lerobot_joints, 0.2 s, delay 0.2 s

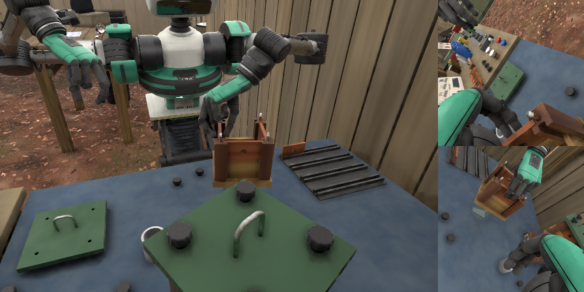R joints 132 89 -89 121 115 -79 -23, 405 -282 294, 13 -7 -99, 54 84 1, 44, tips 15 17 125, 23 76 126, 7 76 125, -10 40 66, -22 39 60. L joints 108 35 -85 89 119 -66 -55, 521 2 218, 19 -8 -98, 23 97 -3, 17, tips 15 -31 125, 24 -63 126, 6 -63 125, -10 -42 57, -22 -41 52. Torso joints 199. Base. Camera 1057 -170 513, -82 26 -51, 30 95 0
{"right_j1.pos": 132.4, "right_j2.pos": 89.4, "right_j3.pos": -89.5, "right_j4.pos": 121.5, "right_j5.pos": 115.0, "right_j6.pos": -79.3, "right_j7.pos": -22.6, "right_grip.pos": 46, "right_thumb_x.pos": 14.9, "right_thumb_y.pos": 17.0, "right_thumb_z.pos": 124.7, "right_index_x.pos": 23.5, "right_index_y.pos": 76.2, "right_index_z.pos": 125.7, "right_middle_x.pos": 6.6, "right_middle_y.pos": 76.3, "right_middle_z.pos": 125.3, "right_ring_x.pos": -9.7, "right_ring_y.pos": 40.3, "right_ring_z.pos": 66.2, "right_little_x.pos": -21.6, "right_little_y.pos": 39.3, "right_little_z.pos": 59.5, "left_j1.pos": 108.0, "left_j2.pos": 34.9, "left_j3.pos": -84.6, "left_j4.pos": 89.4, "left_j5.pos": 119.5, "left_j6.pos": -66.3, "left_j7.pos": -54.9, "left_grip.pos": 17, "left_thumb_x.pos": 15.0, "left_thumb_y.pos": -31.4, "left_thumb_z.pos": 125.1, "left_index_x.pos": 24.2, "left_index_y.pos": -62.9, "left_index_z.pos": 126.0, "left_middle_x.pos": 6.4, "left_middle_y.pos": -63.4, "left_middle_z.pos": 125.3, "left_ring_x.pos": -9.7, "left_ring_y.pos": -41.8, "left_ring_z.pos": 57.0, "left_little_x.pos": -22.0, "left_little_y.pos": -41.2, "left_little_z.pos": 51.6, "t1.pos": 198.9, "forward.pos": 0.0, "left.pos": 0.0, "turn_left.pos": 0.0}

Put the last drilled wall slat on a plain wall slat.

{"right_j1.pos": 132.4, "right_j2.pos": 89.4, "right_j3.pos": -89.5, "right_j4.pos": 121.5, "right_j5.pos": 115.1, "right_j6.pos": -79.4, "right_j7.pos": -22.6, "right_grip.pos": 46, "right_thumb_x.pos": 14.9, "right_thumb_y.pos": 17.0, "right_thumb_z.pos": 124.7, "right_index_x.pos": 23.5, "right_index_y.pos": 76.3, "right_index_z.pos": 125.7, "right_middle_x.pos": 6.6, "right_middle_y.pos": 76.3, "right_middle_z.pos": 125.3, "right_ring_x.pos": -9.8, "right_ring_y.pos": 40.3, "right_ring_z.pos": 65.9, "right_little_x.pos": -21.5, "right_little_y.pos": 39.0, "right_little_z.pos": 59.1, "left_j1.pos": 110.6, "left_j2.pos": 33.6, "left_j3.pos": -82.1, "left_j4.pos": 86.9, "left_j5.pos": 120.8, "left_j6.pos": -70.3, "left_j7.pos": -53.6, "left_grip.pos": 24, "left_thumb_x.pos": 15.0, "left_thumb_y.pos": -27.9, "left_thumb_z.pos": 124.1, "left_index_x.pos": 24.2, "left_index_y.pos": -65.9, "left_index_z.pos": 125.0, "left_middle_x.pos": 6.5, "left_middle_y.pos": -65.4, "left_middle_z.pos": 125.3, "left_ring_x.pos": -9.7, "left_ring_y.pos": -40.5, "left_ring_z.pos": 65.2, "left_little_x.pos": -20.7, "left_little_y.pos": -39.6, "left_little_z.pos": 58.7, "t1.pos": 198.9, "forward.pos": -0.1, "left.pos": 0.0, "turn_left.pos": 0.0}
